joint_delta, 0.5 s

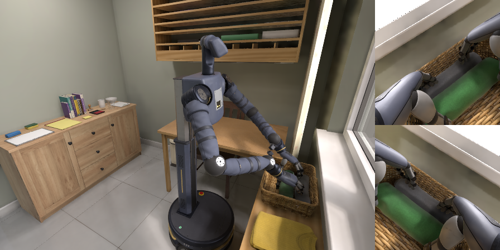R joints 36 33 -69 91 12 -43 65, 553 -89 67, 10 21 -97, 98 15 13, 87, tips 14 -5 124, 21 98 126, 4 98 125, -12 99 122, -28 99 105. L joints 38 28 -71 87 12 -44 65, 557 48 66, 9 -21 -97, -97 20 -13, 88, tips 15 5 125, 21 -98 125, 4 -99 126, -13 -98 122, -27 -95 107. Torso joints 763. Base. Camera 469 -1045 788, -44 81 -39, 89 46 -3

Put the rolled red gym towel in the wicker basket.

R535537502595555422494501t500500500i500500500m500500500r500500500l500500500 L527533513598552416487501t500500500i500500500m500500500r500500500l499496498
